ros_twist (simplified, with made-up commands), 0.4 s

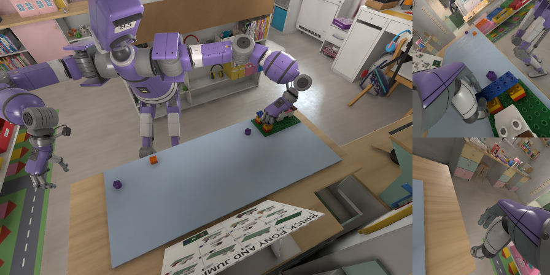R 556 -180 161, 1 0 -100, 95 -30 0, 51, tips 14 14 124, 23 80 126, 7 80 125, -10 40 66. L 209 640 81, 0 -1 -100, -45 89 -1, 8, tips 18 -30 107, 18 -61 109, 6 -44 63, -10 -43 56. Base. Camera 861 402 753, -64 -7 -77, -4 100 -5

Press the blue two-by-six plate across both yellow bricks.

right_twist: {linear: {x: 0.000, y: 0.000, z: 0.000}, angular: {x: 0.00, y: 0.00, z: 0.00}}
right_gripper: {position: 0.052}
right_thumb: {thumb_x: 0.000, thumb_y: 0.000, thumb_z: 0.000}
right_index: {index_x: 0.000, index_y: 0.000, index_z: 0.000}
right_middle: {middle_x: 0.000, middle_y: 0.000, middle_z: 0.000}
right_ring: {ring_x: 0.000, ring_y: 0.000, ring_z: 0.000}
left_twist: {linear: {x: -0.004, y: 0.005, z: -0.031}, angular: {x: 0.00, y: -0.01, z: -0.02}}
left_gripper: {position: 0.004}
left_thumb: {thumb_x: -0.005, thumb_y: 0.011, thumb_z: 0.005}
left_index: {index_x: -0.002, index_y: -0.008, index_z: 0.003}
left_middle: {middle_x: 0.000, middle_y: 0.000, middle_z: 0.000}
left_ring: {ring_x: 0.000, ring_y: 0.000, ring_z: 0.000}
cmd_vel: {linear: {x: 0.000, y: 0.000}, angular: {z: 0.000}}
